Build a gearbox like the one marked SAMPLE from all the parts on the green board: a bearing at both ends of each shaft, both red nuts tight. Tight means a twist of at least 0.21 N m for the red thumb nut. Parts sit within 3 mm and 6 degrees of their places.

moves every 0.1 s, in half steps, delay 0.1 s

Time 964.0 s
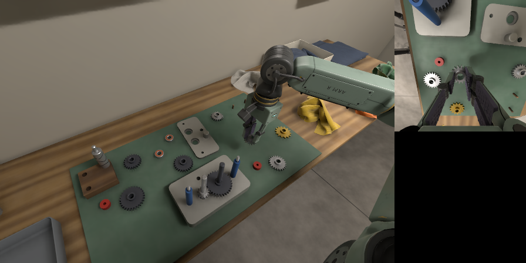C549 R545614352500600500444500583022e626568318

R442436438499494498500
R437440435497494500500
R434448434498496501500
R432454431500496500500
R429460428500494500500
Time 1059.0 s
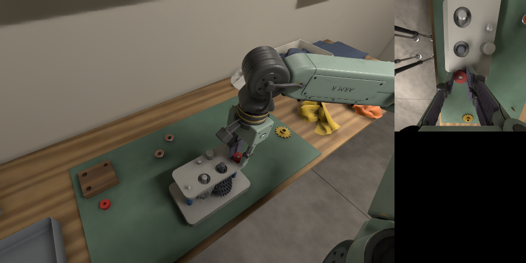C549 R530606327500600500453500588026e619559319

R500498500500614500500e498504504
R500498500500614500500e497498500
R500498500500616500500e499496498
R500498500500618500500e498502501
R500498500500616500500e498504504
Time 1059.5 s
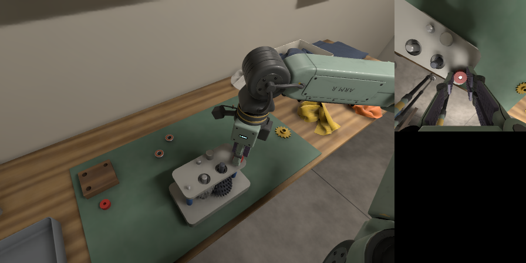C549 R530607327500600500552500585026e619559319

R501498502500618500500e499494496
R501498502500614500500e498490494
R501498502500618500500e499494496
R501498502500616500500e499496498
R500498500500614500500e499496498
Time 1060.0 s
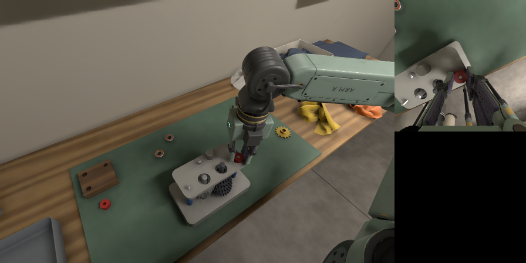C549 R530607327500600500599500488026e619558319

R500498500500618500500e498500501
R501498502500616500500e500504503
R501498502500614500500e499492496
R500498500500594500500e501480487
R500498500500570500514e500498500
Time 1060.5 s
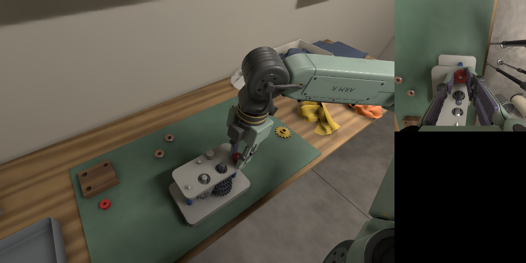C549 R530607327500600500551500414026e619558319

R500498500500524500508
R500500500500478500500e497530520
R500502500500432500500
R500502500500402500500
R500502500500386500500e494538522
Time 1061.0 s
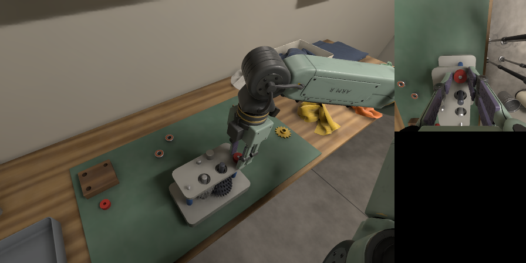C549 R530607327500600500568500426034e618565323

R500500500500382500500e498512507
R500500500502386499500e496506505
R500500500500386500500e498506504
R500500500500384500500e497498500
R500500500500384500500e500496497
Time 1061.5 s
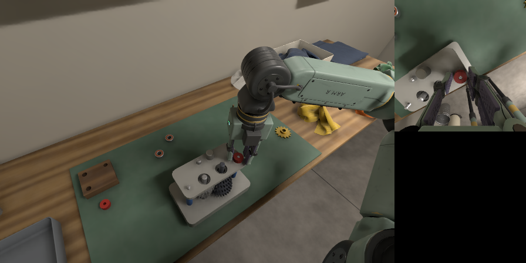C549 R530607327500600500598500522034e618567325

R500500500500384500500e500498500
R500500500500384500500e500494497
R500500500500384500500e498502501
R502500499500386500500e495506504
R500500500500386500500e500500500
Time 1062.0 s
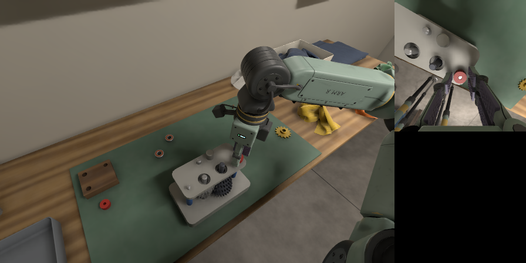C549 R530607327500600500531500595034e618568325

R500500500500384500500e502492496
R500500500500384500500e500494497
R500500500500384500500e500500500
R500500500500382500500e500504503
R500500500500384500500e500506503
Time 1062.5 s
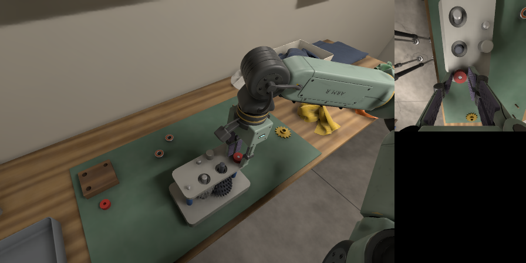C549 R530607327500600500433500574034e618567325

R500500500500384500500e500500500
R500500500500382500500e500494497
R500500500500384500500e502492496
R500500500500384500500e500506503
R500500500500384500500e500506503
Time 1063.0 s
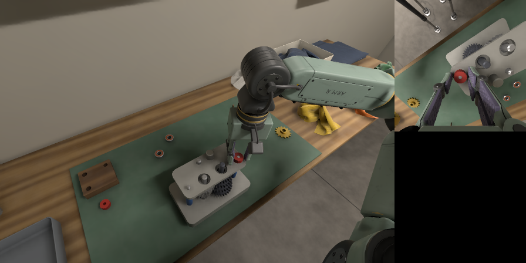C549 R530607327500600500402500479034e618567325

R500500500500384500500e497498500
R500500500500384500500e498506504
R500500500500390500500
R498500501500406500500e494520512
R500500500500428500500e500500500
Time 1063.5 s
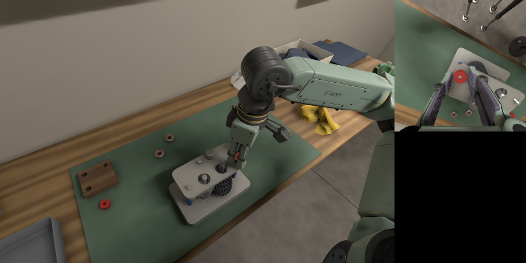C549 R530607327500600500463500407034e617571327

R502498499500460500500
R500500500
hold
hold
R502500499500516500482
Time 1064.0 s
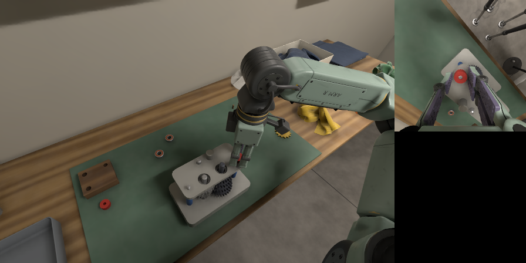C549 R530607327500600500480500402034e617571327

R500500500500538500500
R500500500500570500500e508454474
R500500500500596500500
R502500499500612500500
R502500499500614500500e503466478
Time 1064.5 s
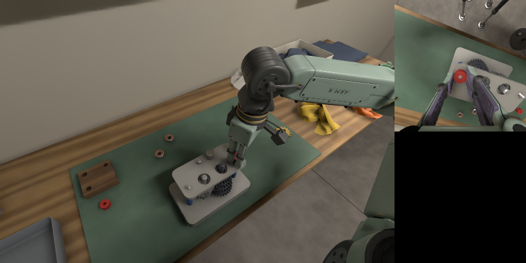C549 R530607327500600500424500435026e619560320

R500500500500614500500e500488493
R500500500500616500500e499496498
R500500500500616500500e499496498
R499500498500616500500e498502501
R499500498500614500500e498504504
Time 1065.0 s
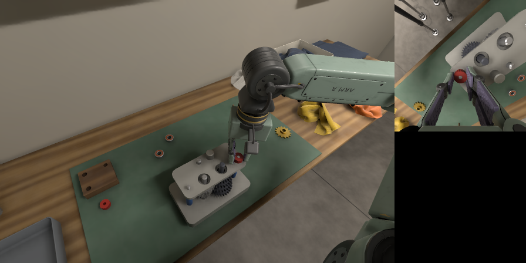C549 R530607327500600500405500532026e619558319

R500498500500616500500e498500501
R498498501500616500500e500498500
R498498501500614500500e500504503
R498498501500616500500e499506506
R498498501500616500500e501500502
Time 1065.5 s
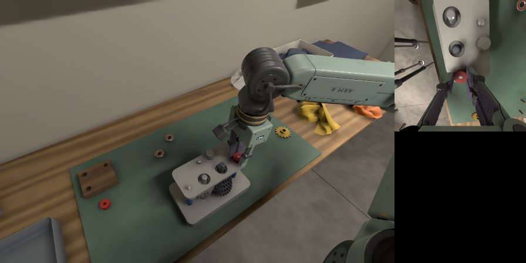C549 R530607327500600500478500598026e619559320

R498498501500616500500e502498499
R498498501501614502500e501504502
R498498501501616502500e502494496
R500498503500616500500e502490493
R500498503500614500500e500498497
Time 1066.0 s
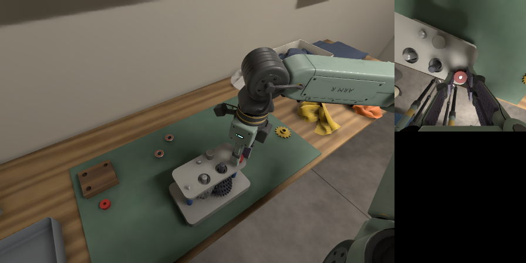C549 R530607326500600500573500568026e619558319

R500498503500616500500e500506503
R500498503500616500500e500498500
R501498502500610500500e502498499
R501498502500596500500e501508504
R501498502502572499500e500512507
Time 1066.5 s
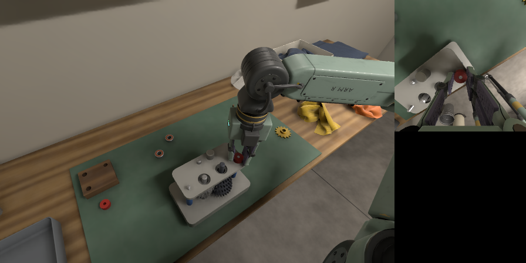C549 R530607327500600499598500478026e619559319

R501498502502540499500
hold
R501498502500504500500
hold
R501498502500502500500
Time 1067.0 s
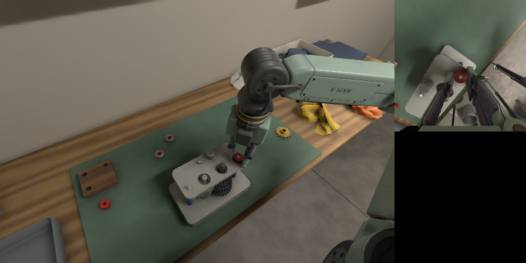C549 R530607327500600500592500461026e619559320

R501498502500512500500
R501498502500522500500
hold
R501498502502508499500
hold
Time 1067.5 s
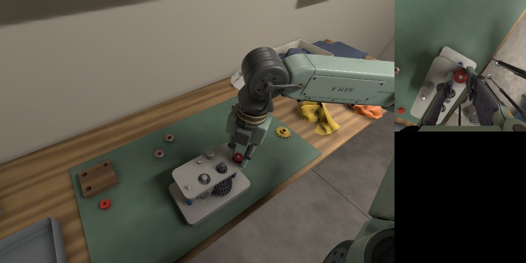C549 R530607327500600500588500453026e619558319

hold
R501498502500512500500
R501498502500522500500e500504503
R501498502500518500500
hold
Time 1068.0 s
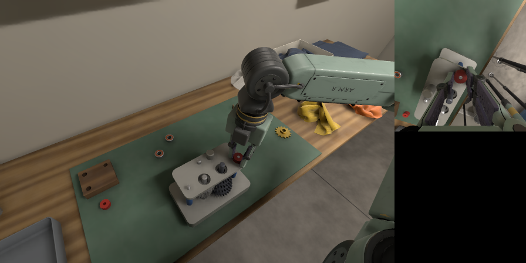C549 R530607327500600500583500444026e619558319

hold
R500498500500502500515
R500498500500502500509
hold
hold
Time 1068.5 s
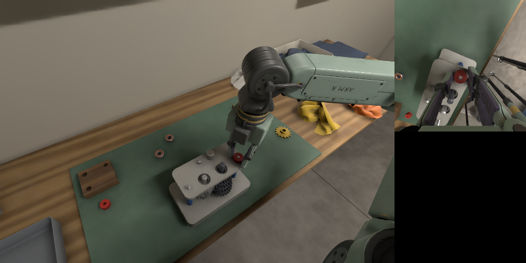C549 R530607327500600500582500443035e619558319

R500498500
R502488499
R499476498500498500500
R488464497500488500500
R474458495500476500505
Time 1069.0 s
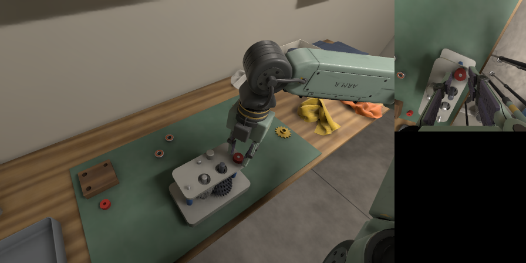C549 R529602326500600500584500446035e618556319

R457464492500468500500
R444476489500462500500e441496538
R441488487500460500500e437500539
R442494488500460500500e439502535
R443498487500460500500e441504531
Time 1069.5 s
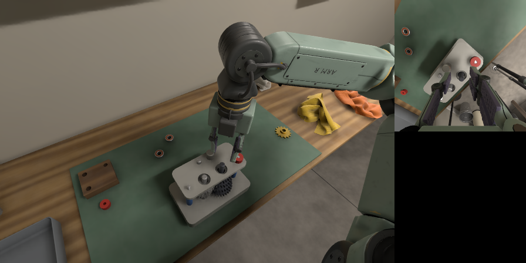C549 R516596324500600500597500476040e604555327

R444500489500462500500e443506530
R447502489501462502500
R448502491501462502500
R450504490500460500500
R451506491500460500500
